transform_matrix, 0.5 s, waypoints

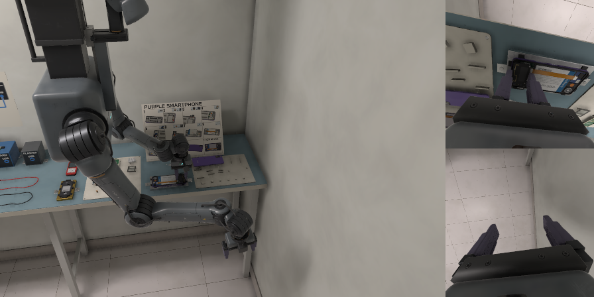R 515 -317 56, 11 24 -97, 99 5 13, 94. L 354 189 35, 0 14 -99, -100 2 0, 32. Base. Camera 239 -1137 1106, 19 80 -56, 98 -21 3
right matrix: -0.081 0.991 0.110 0.515 0.970 0.053 0.236 -0.317 0.228 0.125 -0.966 0.056; gripper: 0.094
left matrix: -0.018 -1.000 0.002 0.354 -0.990 0.019 0.143 0.189 -0.143 0.001 -0.990 0.035; gripper: 0.032
base: 0.000 0.000 0.000

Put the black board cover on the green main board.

left matrix: -0.019 -1.000 0.002 0.354 -0.989 0.019 0.143 0.188 -0.143 0.000 -0.990 0.031; gripper: 0.030
